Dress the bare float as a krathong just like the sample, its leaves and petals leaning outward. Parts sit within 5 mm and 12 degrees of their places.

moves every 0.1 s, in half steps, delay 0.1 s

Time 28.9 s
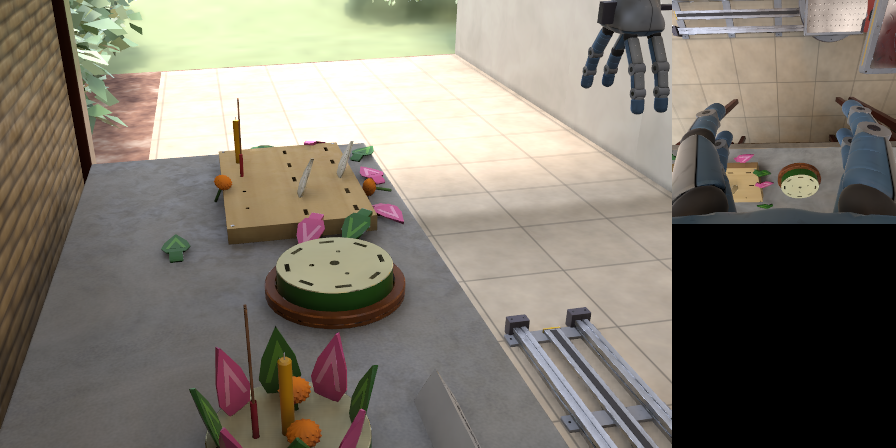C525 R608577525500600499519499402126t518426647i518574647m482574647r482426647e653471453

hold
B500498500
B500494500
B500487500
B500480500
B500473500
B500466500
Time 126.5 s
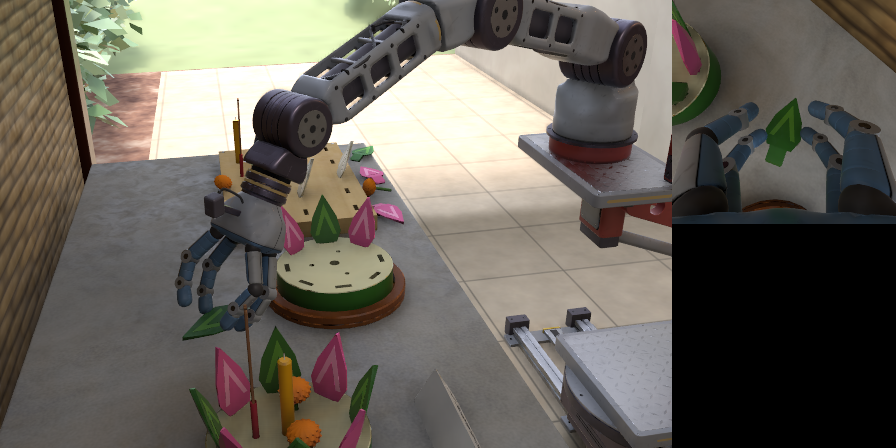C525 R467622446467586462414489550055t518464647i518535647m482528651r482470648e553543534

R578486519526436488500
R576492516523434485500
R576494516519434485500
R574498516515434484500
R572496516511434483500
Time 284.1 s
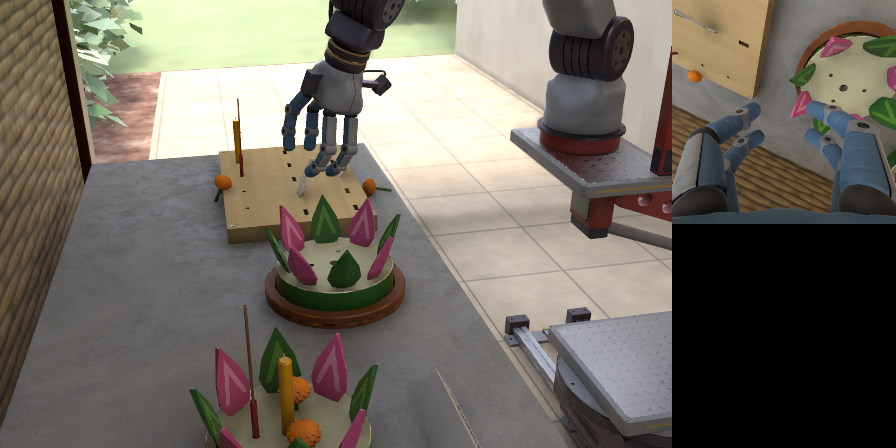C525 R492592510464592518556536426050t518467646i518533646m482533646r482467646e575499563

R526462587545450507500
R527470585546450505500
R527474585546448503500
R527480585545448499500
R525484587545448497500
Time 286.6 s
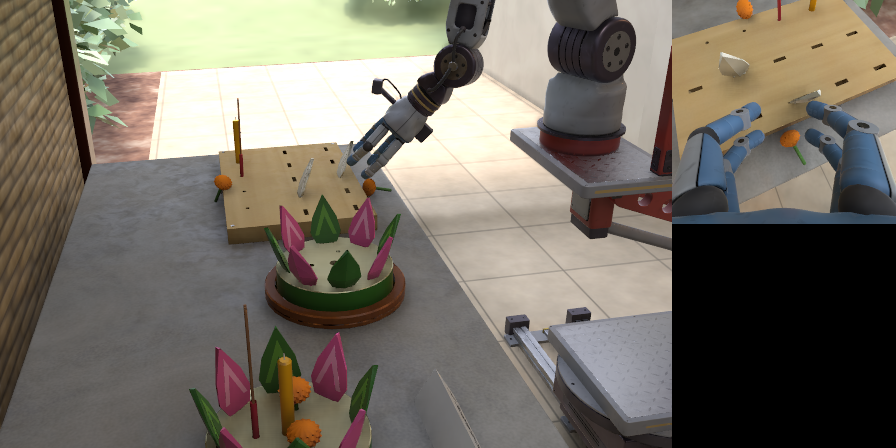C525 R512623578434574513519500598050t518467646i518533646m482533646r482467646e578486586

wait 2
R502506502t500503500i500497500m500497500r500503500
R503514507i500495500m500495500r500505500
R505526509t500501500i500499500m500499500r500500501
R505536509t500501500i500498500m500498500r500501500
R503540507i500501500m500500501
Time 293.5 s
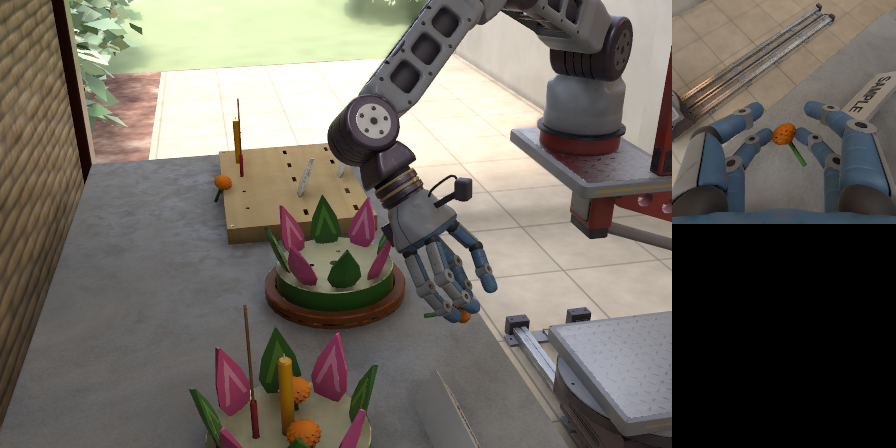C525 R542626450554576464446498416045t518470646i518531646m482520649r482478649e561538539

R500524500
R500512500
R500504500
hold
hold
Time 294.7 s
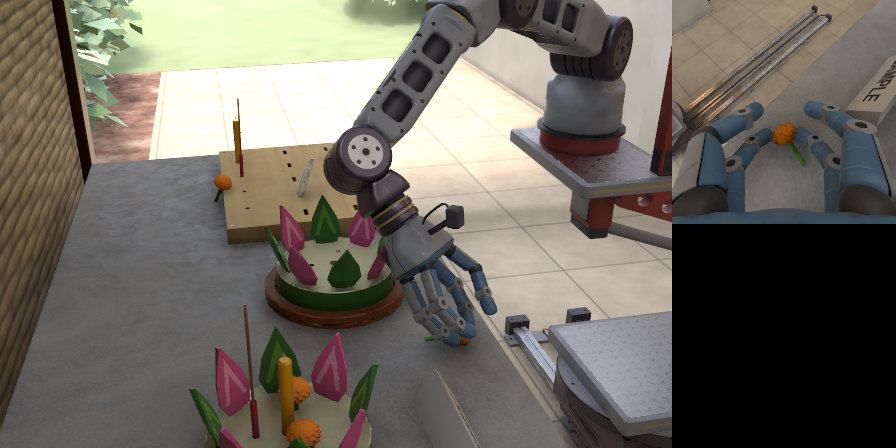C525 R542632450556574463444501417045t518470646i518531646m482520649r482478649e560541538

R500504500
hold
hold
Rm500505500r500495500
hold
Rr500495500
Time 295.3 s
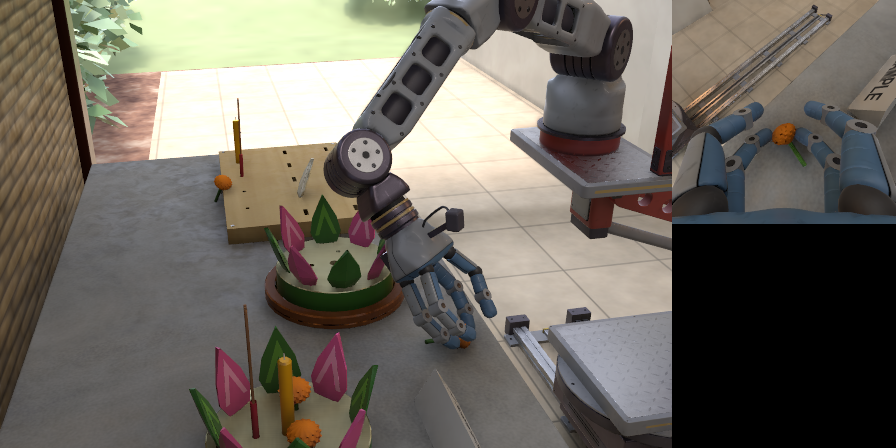C525 R542632450556574463444501417045t518470646i518531646m482522649r482476649e560541538

Rm500503499r500497499
Rm500503499r500498499
Rm500503499r500498499
Rm500503499r500499499
hold
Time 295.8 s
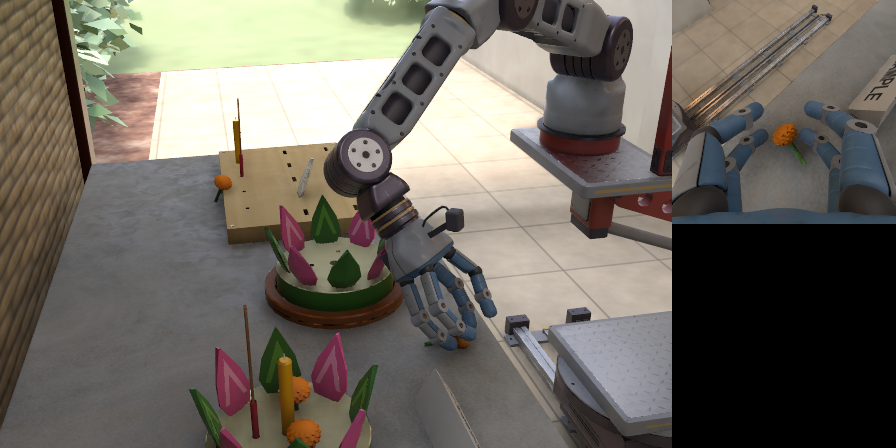C525 R542632450556574463444501417045t518470646i518531646m482528647r482472647e560541538

Rm500500499r500500499
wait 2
R500488500t500499500m500503499r500497499
R500478500500498502500
R500472500494490513500
R502478500488480524500r500499500
R504478499482466536500
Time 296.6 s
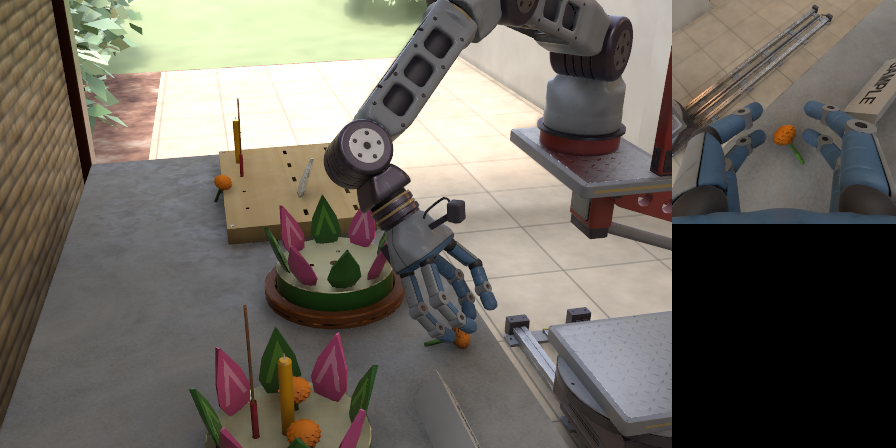C525 R542629450553576463447495415046t518469646i518531646m482530646r482469646e562536539

R502484498479458543500
R502484498480452547500
R502486500482450550500
R502486498484448548500
R502486500486448546500
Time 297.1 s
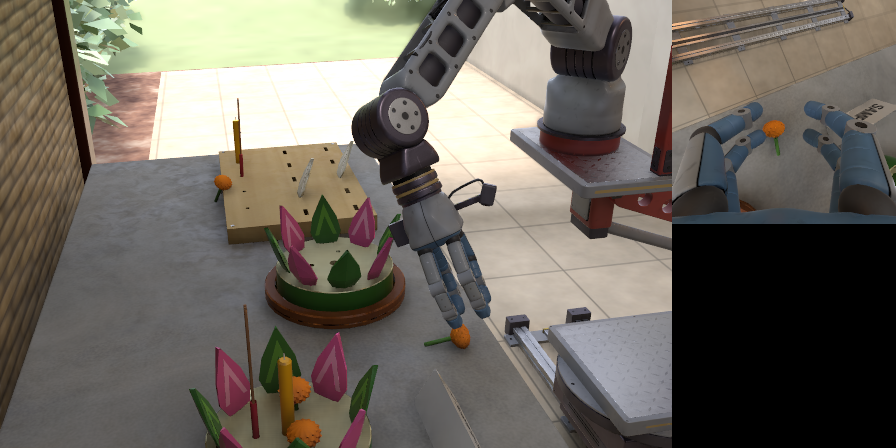C525 R542625450535588467490468406046t518469646i518531646m482531646r482469646e570526540

R502488498490448547500
R502488500492446547500
R504488499495446546500
R502488500497444544500
R504490499501444545500
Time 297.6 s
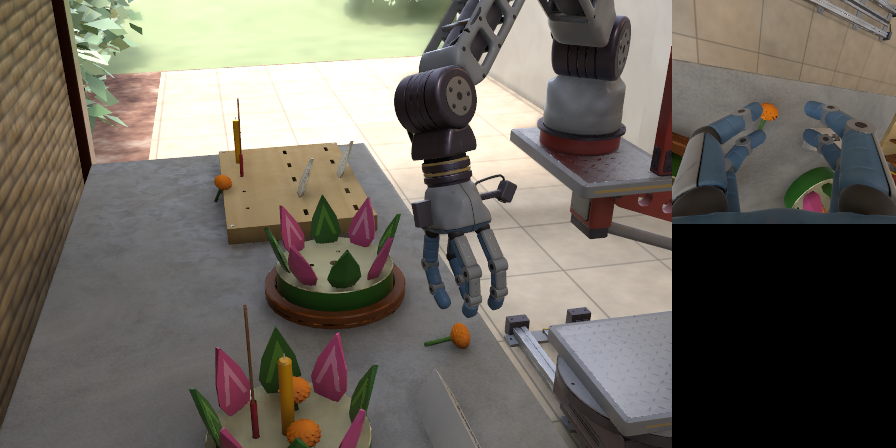C525 R542622450511595472552471420046t518469646i518531646m482531646r482469646e578518540

R502490498505444545500
R504490499507444544500
R502490500509444542500
R502490500511444542500
R502490500515444543500
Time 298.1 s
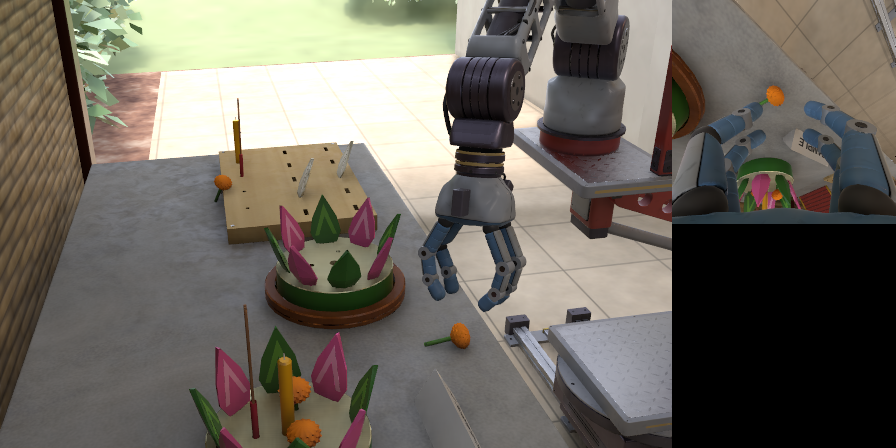C525 R542619450487597478589502455046t518469646i518531646m482531646r482469646e586513539

R502492500520444542500
R502490498522444540500
R502492498524446538500
R502490500526446539500
R500492500528448537500
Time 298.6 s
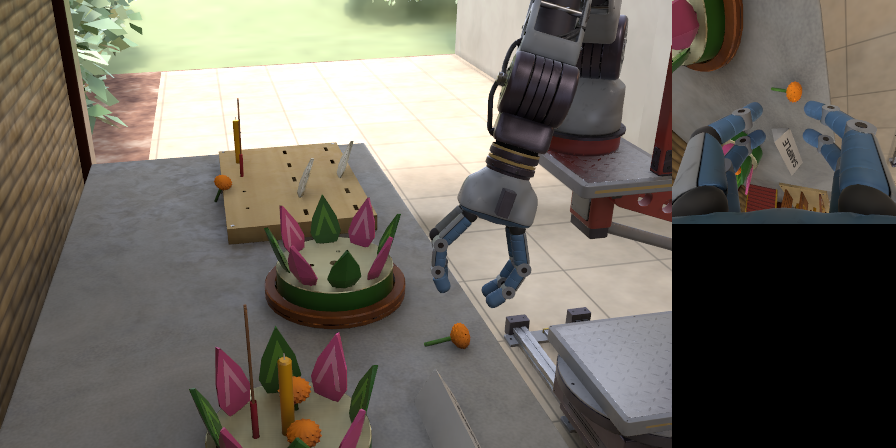C525 R542617450466593484594534500046t518469646i518531646m482531646r482469646e593512537

R500492500530448537500
R498496502535450536500
R500500502537450536500
R498506502541452535500
R500510500543452535500
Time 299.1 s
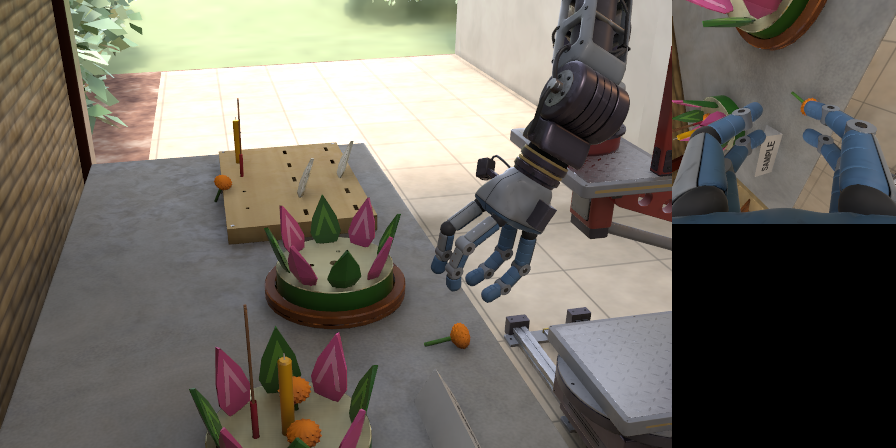C525 R541616451445583490568551552046t518469646i518531646m482531646r482469646e599514534

R500512500545456534500
R502514500546458532500
R502514500548460532500
R500516500550460530500
R502514498550464528500
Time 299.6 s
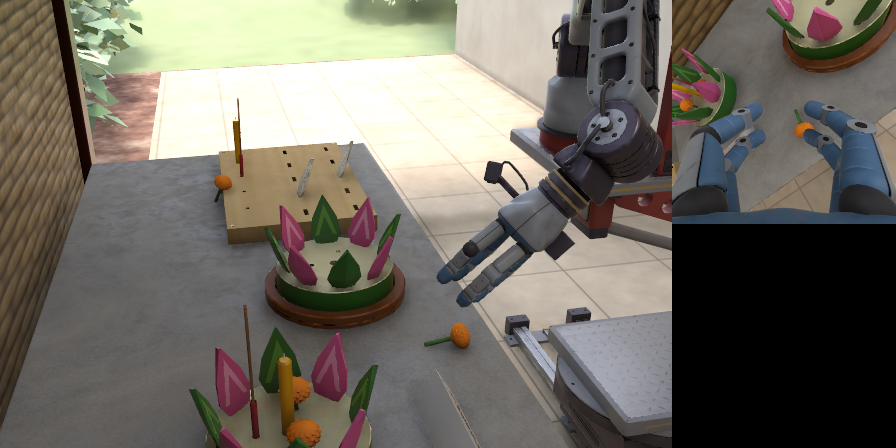C525 R541619451427568496528535589046t518469646i518531646m482531646r482469646e603520528

R500514498547470526500
R502512498539476522500
R500512500530482517500
R502508500520488511500
R502504500513492508500
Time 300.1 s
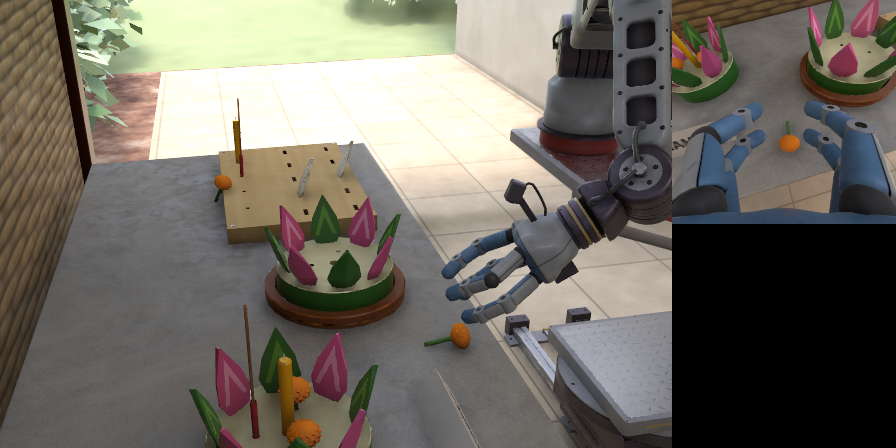C525 R540621451417555500503504600046t518469646i518531646m482531646r482469646e606527523

hold
hold
hold
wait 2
R498508500502500500500t500502500i500498500m500498500r500503500
R498516500t500505499i500492499m500492499r500508499
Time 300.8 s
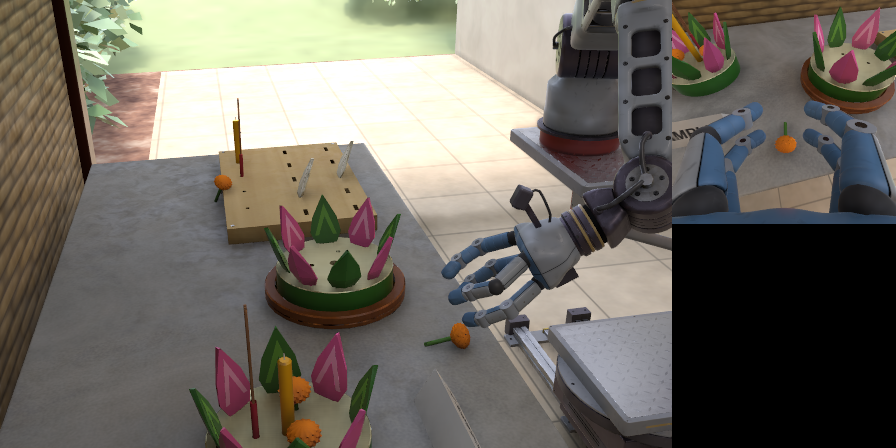C525 R540622451415553500500500600045t518469646i518530646m482531646r482470647e606528523

R498530500502500502500t500501500i500498500m500498500r500502500
R500538500i500502500m500502500r500498500
R500542500500500502500
R500536500
R500524500t500499500
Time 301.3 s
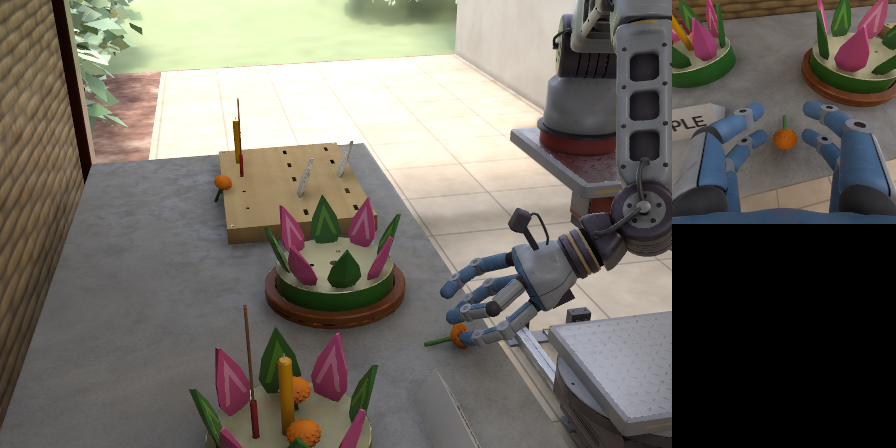C525 R540630451414552500500500600043t518471646i518530646m482530646r482471646e606534520

R500516500
hold
hold
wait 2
Rm500496501r500504501
Rm500497501r500503501
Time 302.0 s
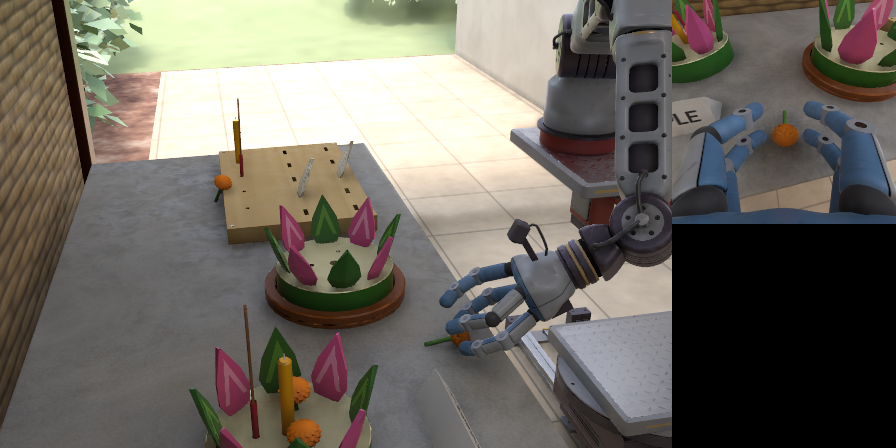C525 R540632451414552500500500600044t518470646i518530646m482530646r482470646e606535519

Rm500497501r500503501
Rm500497501r500503501
Rm500497501r500503501
Rm500497501r500503501
Rm500497501r500504501
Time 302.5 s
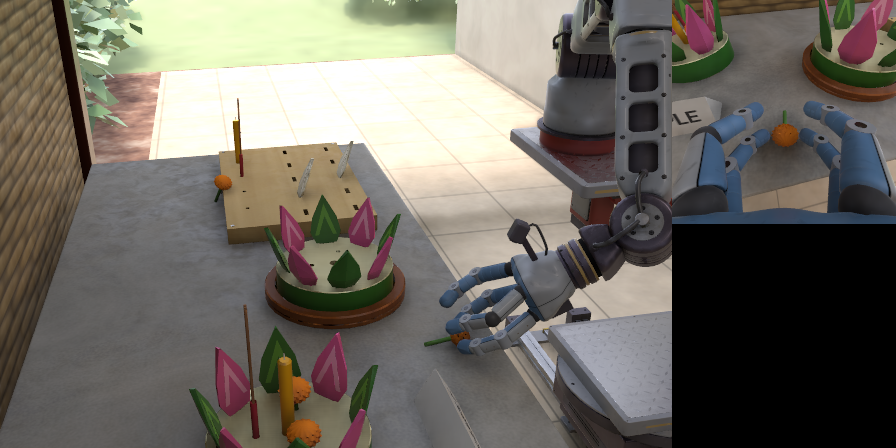C525 R540632451414552500500500600044t518470646i518530646m482525648r482475648e606535519

Rm500496500r500504500
Rm500495500r500505500
Rm500495500r500506499
hold
Rm500494499r500506499
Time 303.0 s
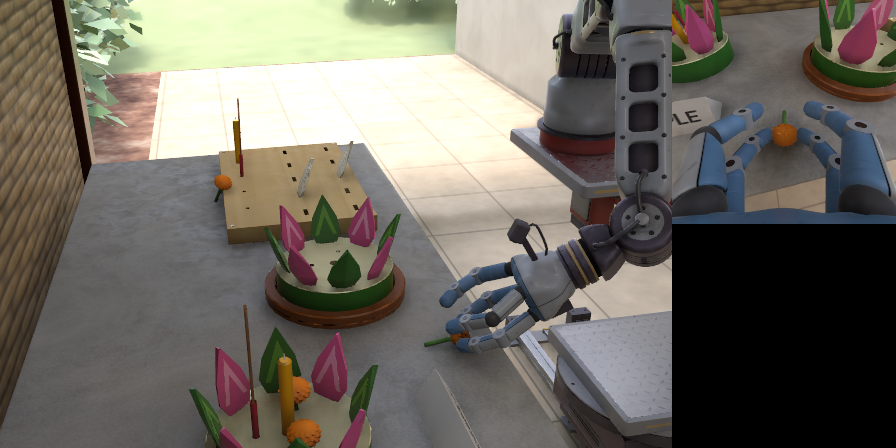C525 R540632451414552500500500600044t518470646i518530646m482523649r482479649e606535519

Rm500494499
R500494500
R500484500
R500462502495504495500
R495440503484508487500
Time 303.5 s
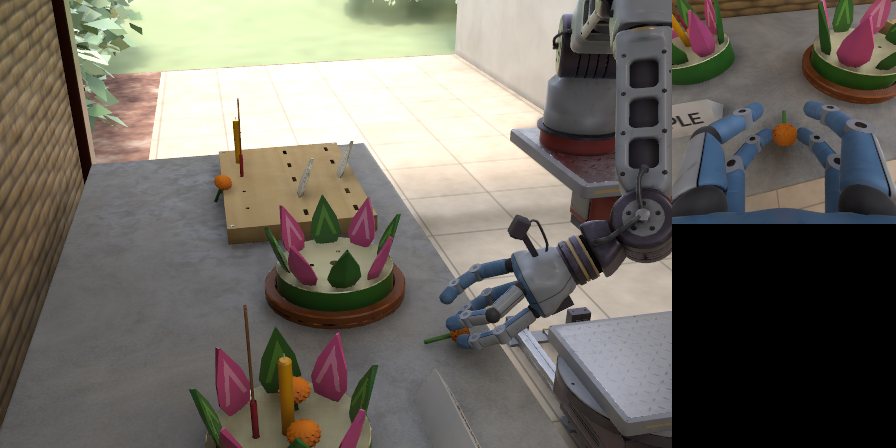C525 R540629451415553500501501600044t518470646i518530646m482522649r482479649e606533520

R489420508471514477500
R479412515463520468500
R470412525458526461500
R460420532456532457500
R454432537459534455500
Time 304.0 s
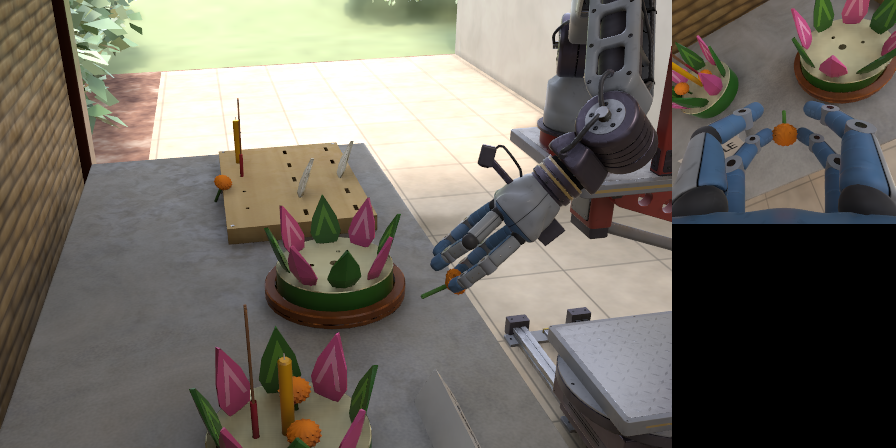C525 R535610456431573495524529593044t518470646i518530646m482522649r482479649e600512535

R447446540461536455500
R444458546463536454500
R439470549465538452500
R437478551469540453500
R435488552473542451500
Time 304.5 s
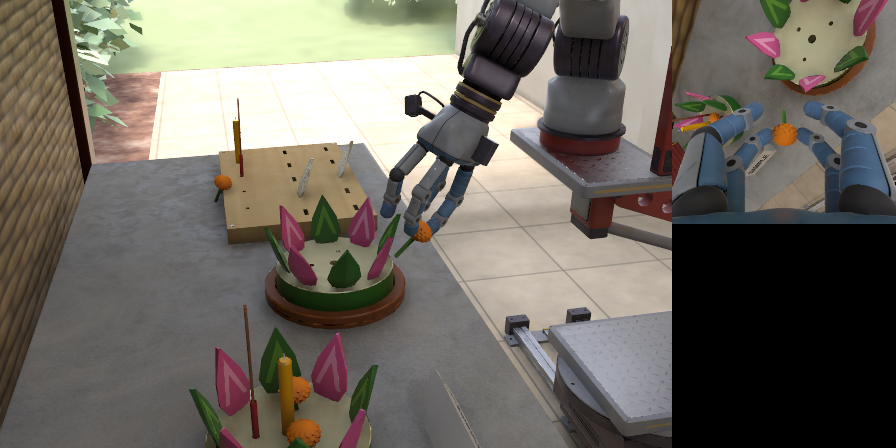C525 R522600467461591486564538567044t518470646i518530646m482522649r482479649e588501550

R433498554477544452500
R430510556480544450500
R435524554484542451500
R439538551487538455500
R451546539490532462500
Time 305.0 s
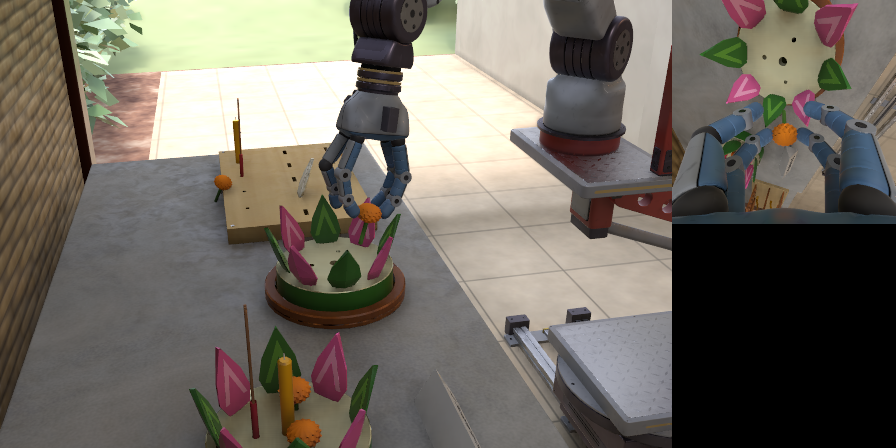C525 R506605481495597478595511529044t518470646i518530646m482522649r482479649e570505558

R466554525495526471500
R482548513497518481500
R495536505
R500520502
hold
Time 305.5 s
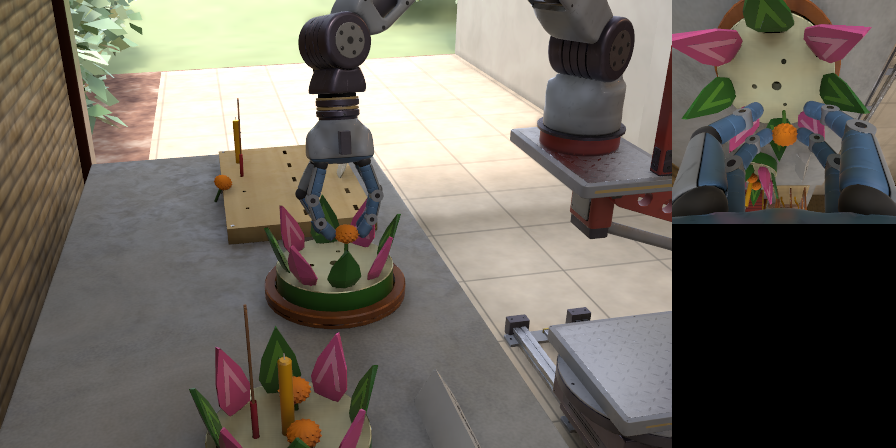C525 R503613484504597476598501518044t518470646i518530646m482522649r482479649e562512558

hold
hold
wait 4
R500502500500500498500
R500506502
R499510504500500498500
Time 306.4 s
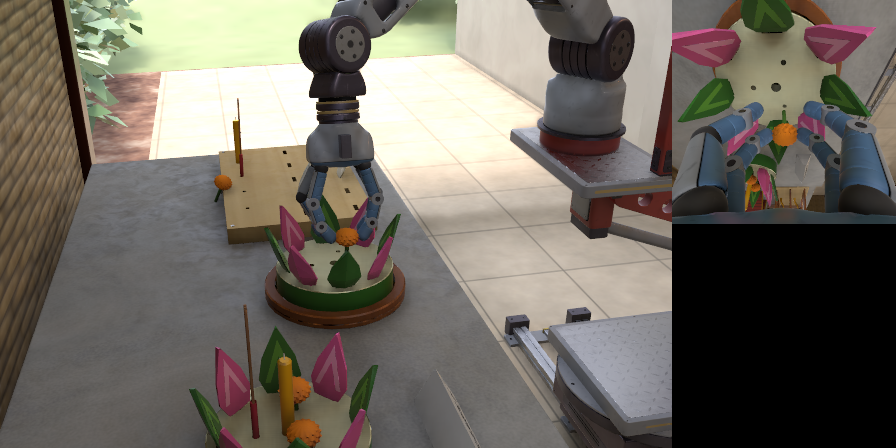C525 R503614484505597476598500519044t518470646i518530646m482522649r482479649e562513558

R501510504502500498500
R500510502
R500508498
R501508496
R501506496
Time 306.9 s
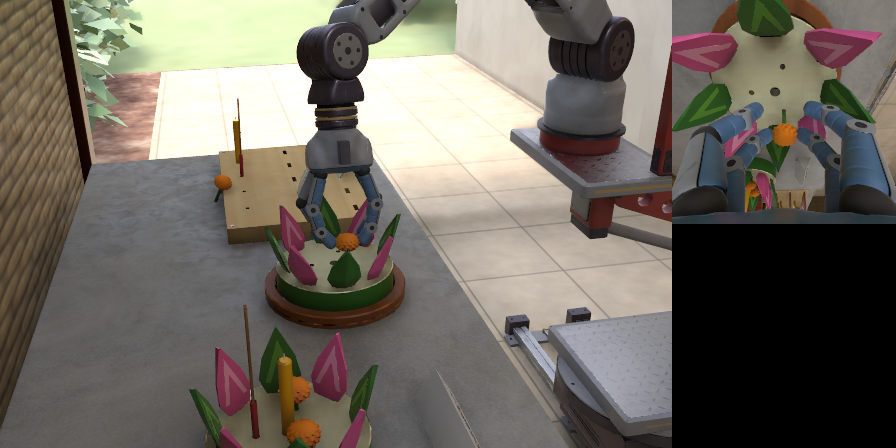C525 R503617484505597477598499519044t518470646i518530646m482522649r482479649e561514557

R501508496
R500508498
R500510500
R500510502
R500512502
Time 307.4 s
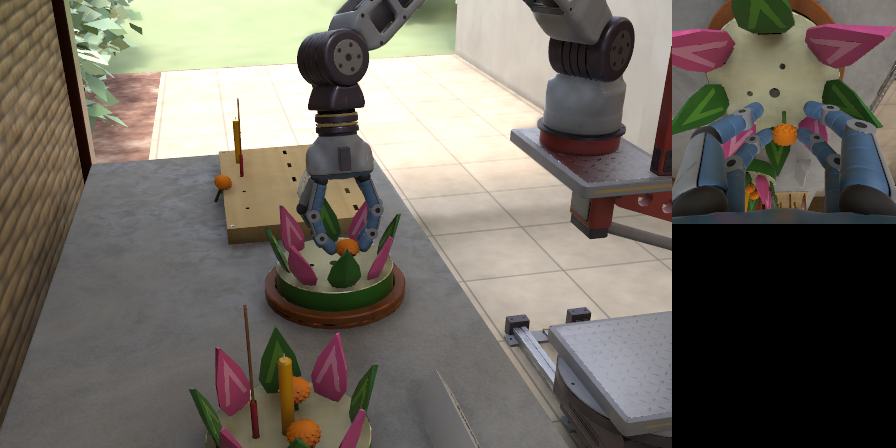C525 R503619484505597477598499519044t518470646i518530646m482522649r482479649e561515557

R500512500
R500510500
R500510500
R500510500
R500512500
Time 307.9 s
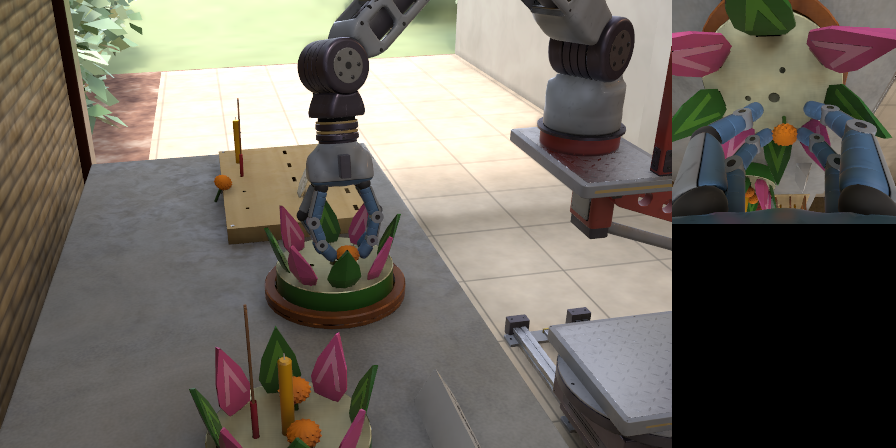C525 R503621484505597477598499519044t518470646i518530646m482522649r482479649e560516556

R500510500
hold
hold
R500500500
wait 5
R500500498m500505500r500495500
hold
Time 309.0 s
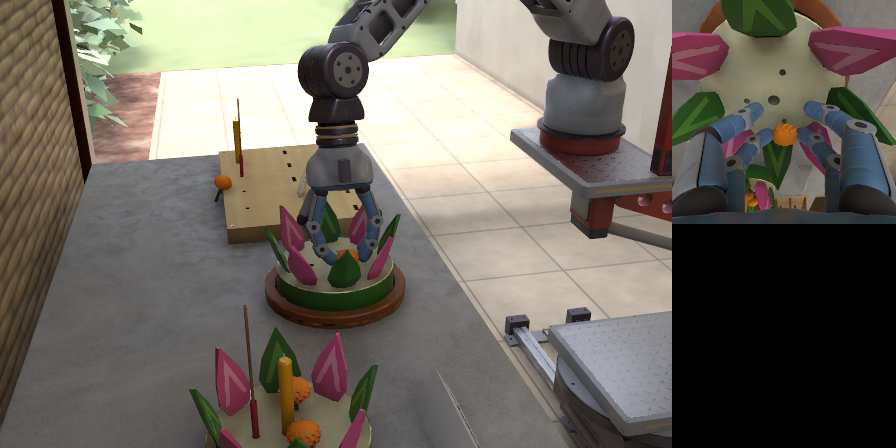C525 R503622484505597477598499519044t518470646i518530646m482524649r482477649e560516556

Rm500505500
Rm500504499r500497499
Rm500503499r500497499
Rm500503499r500497499
Rm500502499r500497499
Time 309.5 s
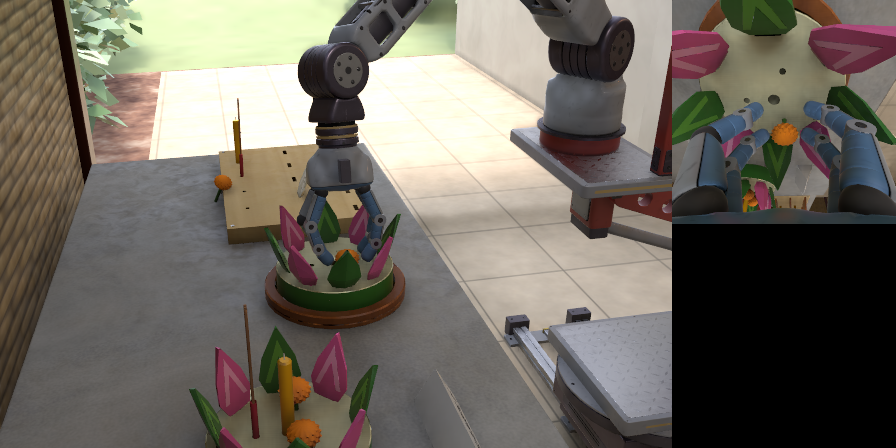C525 R503622484505597477598499519044t518470646i518530646m482529649r482472648e560516556

Rm500501499r500498499
Rm500500499r500499499
hold
Rm500500499
Rm500500499
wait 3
R500500502
hold
hold
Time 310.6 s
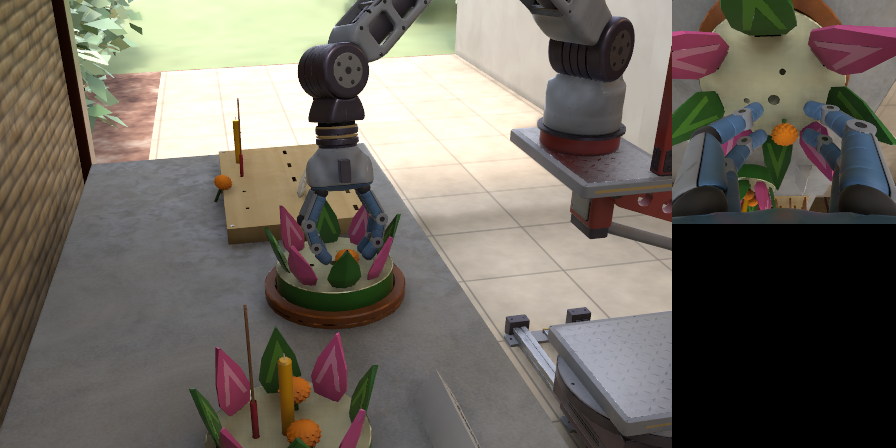C525 R503622484505597477598499519044t518470646i518530646m482530646r482471647e560516556

hold
R500488500m500501500r500499499
R500476500500502498500
R497458504501514496500r500499500
R492450509503532494500
R484446522506550491500
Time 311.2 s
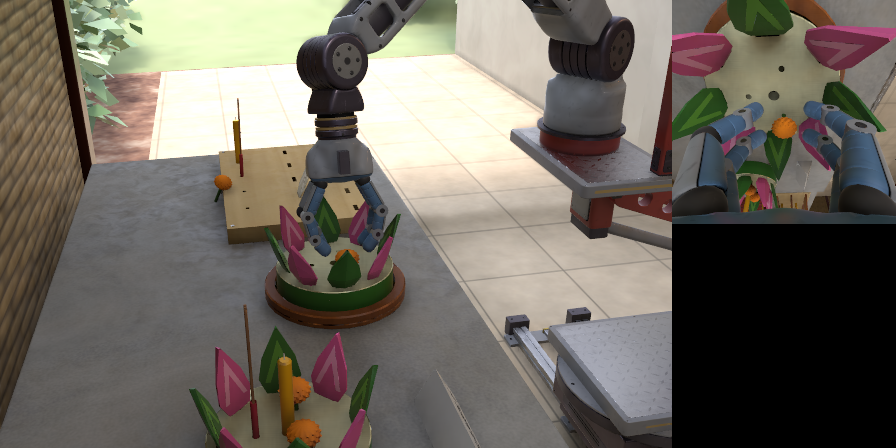C525 R503617484506597477599497513044t518470646i518530646m482530646r482470646e561513558

R477454533508560489500
R471462542506566489500
R469470544506570489500
R468480546506570489500
R468486546508570489500
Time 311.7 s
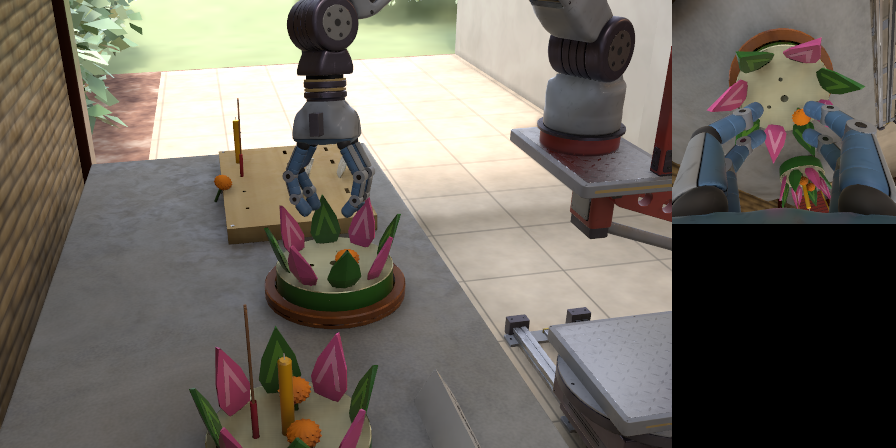C525 R496607494503598480590489459044t518470646i518530646m482530646r482470647e561509564

R471490544506570489500
R469492542506570491500
R471492540506570491500
R472494538505570493500
R471496540505572493500
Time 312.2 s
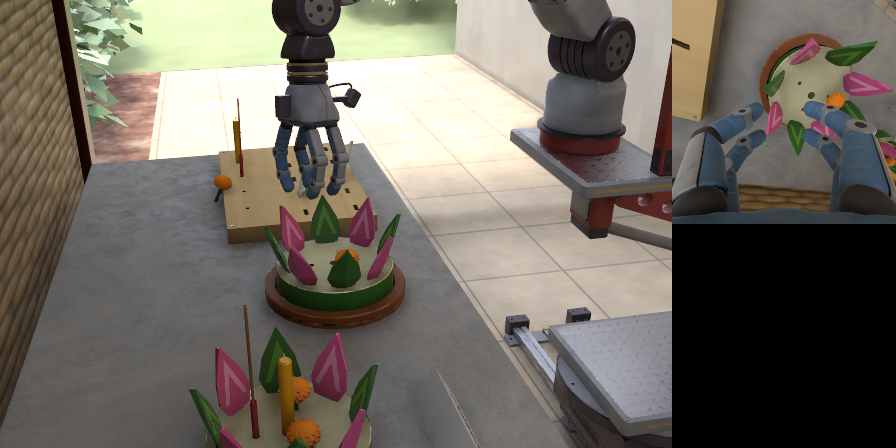C525 R489604504500599484550486414044t518470646i518530646m482530646r482470647e559507568

R474496538503570492500
R474498538503570494500
R474498538503570494500
R474500536503572494500
R474500536503572494500
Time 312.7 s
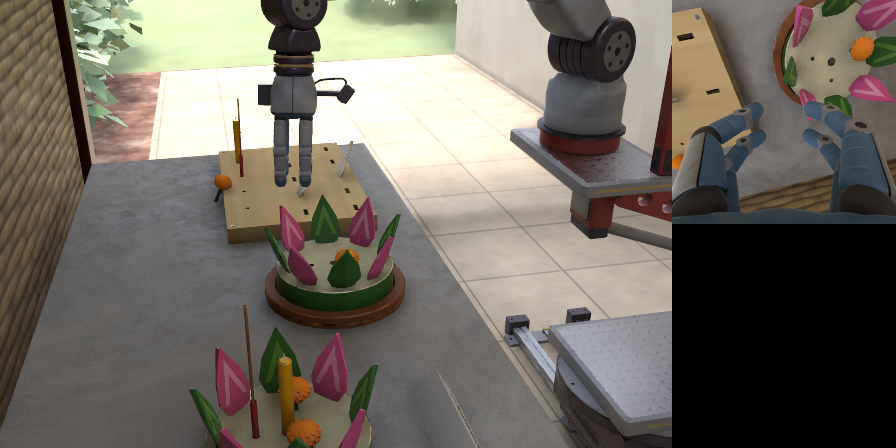C525 R482604515497599488484488402044t518470646i518530646m482530646r482470647e557507572

R474500534503572496500
R474500534501570496500
R474502534500570498500
R474502536500570498500
R476502535500572498500
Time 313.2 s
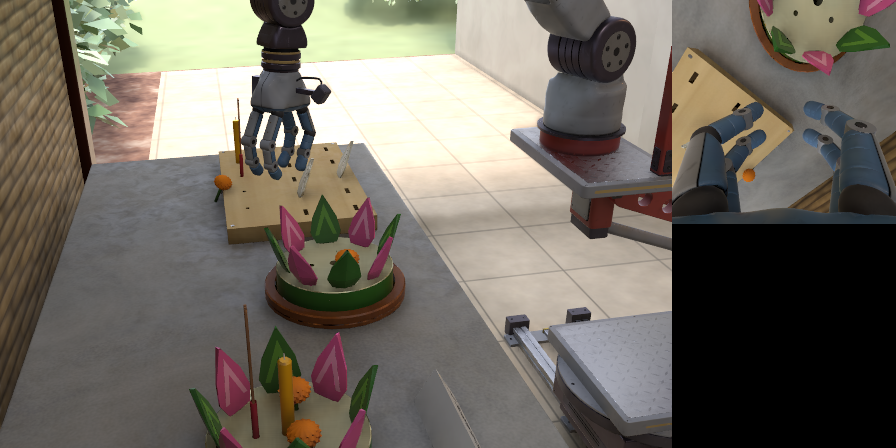C525 R475604524494600492430490429044t518470646i518530646m482530646r482470647e555507575

R476502535500572498500
R476502535500572500500
R474504536500570500500
R474504536498570502500
R474506536498570502500
